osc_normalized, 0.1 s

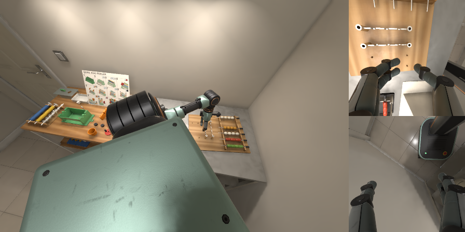R 224 -277 975, -3 -12 -99, -7 99 -12, 126, tips 0 -75 146, 12 74 147, -12 74 147. L 438 375 984, -8 -15 -98, -50 -85 17, 28, tips 0 23 146, 12 -22 147, -12 -22 146. Base. Head 66 52. Camera 83 69 1659, 25 55 -79, 91 -41 0

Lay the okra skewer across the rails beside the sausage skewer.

[0.000, 0.000, 0.000, 0.000, 0.000, 0.000, -1.00, 0.000, 0.000, 0.000, 0.000, 0.000, 0.000, 0.000, 0.000, 0.000, 0.093, -0.108, -0.003, 0.038, -0.013, 0.006, 0.55, 0.000, 0.000, 0.000, 0.000, 0.000, 0.000, 0.000, 0.000, 0.000, 0.000, 0.000, 0.000, 0.000, 0.000]
